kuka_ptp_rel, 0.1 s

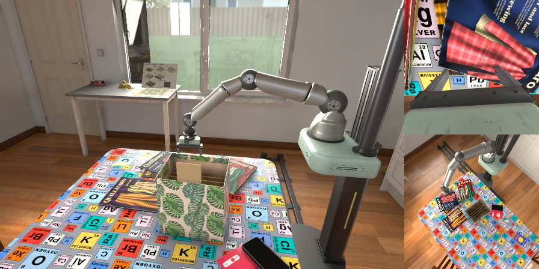R joints 12 73 17 62 -22 47 -88, 702 -47 23, 2 0 -100, 99 10 2, 110. Torso joints 584. Base. Camera 463 1122 691, 13 -90 -40, -99 -15 0

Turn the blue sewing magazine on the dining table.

PTP_REL {A1 -0.53, A2 -0.73, A3 -1.08, A4 1.46, A5 1.29, A6 -0.76, A7 4.84}
GRIP(109.8)
